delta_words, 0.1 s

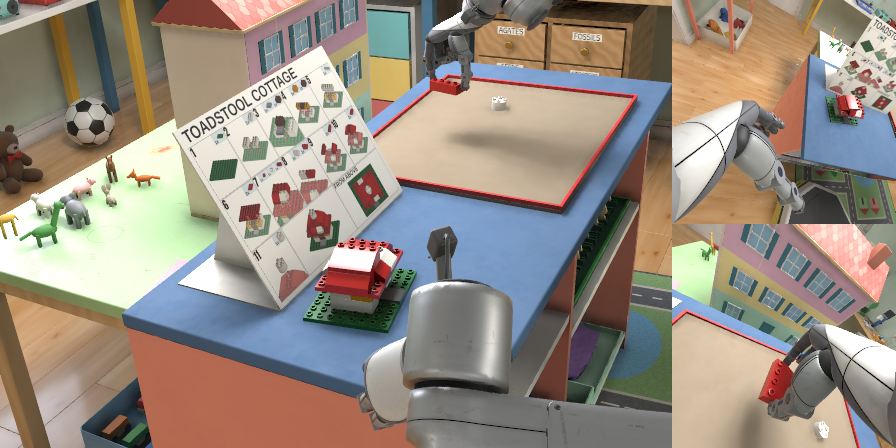R 180 582 1647, 0 100 1, -72 -1 70, 40, tips 12 10 134, 16 83 135, 7 48 68, -11 47 60. L 69 540 682, 49 57 66, 84 -50 -19, 104, tips 9 10 133, 25 -112 135, 6 -113 135, -11 -113 131. Base. Camera 716, -3 48 88, 100 7 0

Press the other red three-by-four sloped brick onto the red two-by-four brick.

R left 23 down 1 near 66 ccw 3 close 15t502533494i503469492m500500500r500499500 L right 0 tipaway 0 B500500500
